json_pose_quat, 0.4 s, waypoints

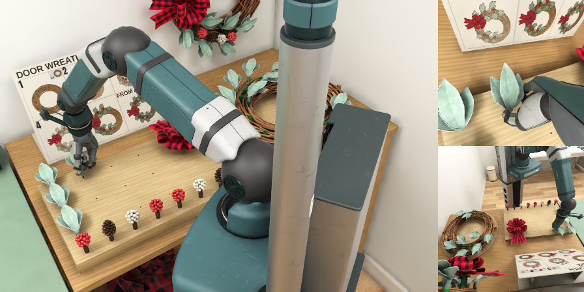R 641 -133 32, 1 60 -80, -1 -80 -60, 0, tips 17 48 121, 17 70 108, 6 43 74. Base. Camera -165 583 940, 34 -69 -64, -91 -42 -3
{"arm": {"position": [0.641, -0.133, 0.032], "rotation": [0.317, -0.948, 0.009, -0.003], "gripper": 0.000, "thumb": [0.017, 0.048, 0.121], "index": [0.017, 0.070, 0.108], "middle": [0.006, 0.043, 0.074]}, "base": [0.000, 0.000, 0.000]}

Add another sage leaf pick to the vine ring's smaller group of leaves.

{"arm": {"position": [0.641, -0.133, 0.079], "rotation": [0.316, -0.949, 0.008, -0.003], "thumb": [0.019, 0.054, 0.118], "index": [0.017, 0.067, 0.108], "middle": [0.006, 0.043, 0.075]}}
